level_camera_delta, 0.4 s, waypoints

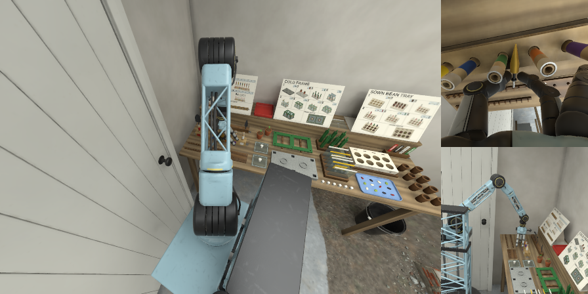R 4 808 809, -2 100 -3, 88 0 -48, 10, tips 0 -18 176, 30 123 159, 0 16 178, -30 125 157. Base. Head -63 49. Camera 873, 0 75 66, 100 0 0

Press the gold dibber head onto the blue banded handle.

R500500500500500500490t500506500i500502498m500493500r500500500 B500500500 E500500
